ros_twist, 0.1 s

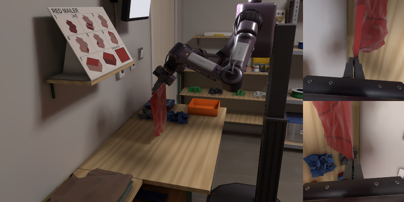R 525 23 1102, 57 1 -82, 82 6 57, 2. L 523 284 1102, 57 1 -82, -82 5 -57, 2. Base. Camera 82 1639 1512, 31 -90 -32, -95 -31 -2

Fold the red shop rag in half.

right_twist: {linear: {x: 0.129, y: -0.002, z: -0.018}, angular: {x: 0.00, y: 0.00, z: 0.00}}
right_gripper: {position: 0.001}
left_twist: {linear: {x: 0.117, y: -0.003, z: -0.019}, angular: {x: 0.00, y: 0.00, z: 0.00}}
left_gripper: {position: 0.000}
cmd_vel: {linear: {x: 0.000, y: 0.000}, angular: {z: 0.00}}
